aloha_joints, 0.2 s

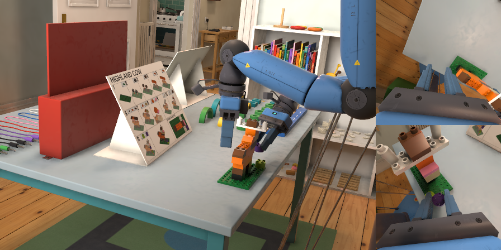R joints 12 -25 99 47 -73 86, 314 -108 74, 26 65 -71, 93 -37 0, 31. L joints -9 -17 122 0 -105 -149, 320 180 162, 0 0 -100, 38 -93 0, 33. Torso joints 773. Base. Camera -66 1207 520, 42 -86 -29, -89 -46 7
[-0.150, -0.303, 2.132, -0.004, -1.831, -2.604, 0.35, 0.215, -0.430, 1.735, 0.814, -1.265, 1.497, 0.32, 0.773, 0.000, 0.000, 0.000]

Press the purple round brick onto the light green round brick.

[-0.150, -0.302, 2.131, -0.003, -1.831, -2.604, 0.35, 0.076, -0.470, 1.719, 0.840, -1.130, 1.548, 0.00, 0.773, 0.000, 0.000, 0.000]
